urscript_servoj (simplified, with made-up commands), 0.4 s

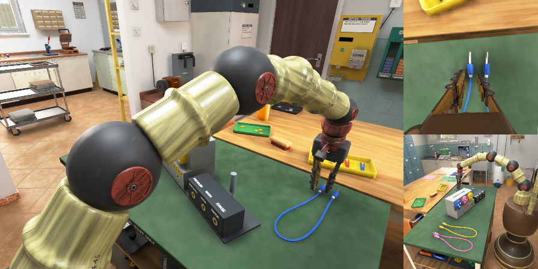R joints 12 39 20 55 2 59 -12, 806 -158 42, 14 0 -99, -2 -100 0, 28. Torso joints 120. Base. Camera 56 -280 531, 68 60 -43, 67 -75 1
servoj([0.2114, 0.6773, 0.3410, 0.9602, 0.0325, 1.0233, -0.2026])
rq_move(201)
set_torso([0.120])
set_base([0.000, 0.000, 0.0000])

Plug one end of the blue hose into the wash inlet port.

servoj([0.2114, 0.6826, 0.3496, 0.9649, 0.0326, 1.0039, -0.2017])
set_base([0.000, 0.000, -0.0002])
